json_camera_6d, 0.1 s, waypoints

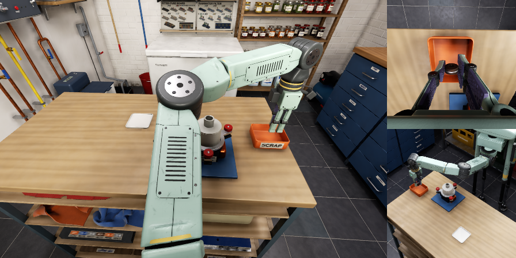R 291 -15 627, 0 76 64, -5 64 -76, 25. Base. Camera 473, 0 -76 -65
{"arm": {"position": [0.291, -0.015, 0.627], "rotation": [0.999, 0.028, -0.040, -0.049, 0.644, -0.763], "gripper": 0.025}, "base": [0.000, 0.000, 0.000]}

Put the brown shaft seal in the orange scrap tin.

{"arm": {"position": [0.296, 0.011, 0.652], "rotation": [0.999, 0.029, -0.040, -0.049, 0.644, -0.763], "gripper": 0.016}, "base": [0.001, 0.000, 0.000]}
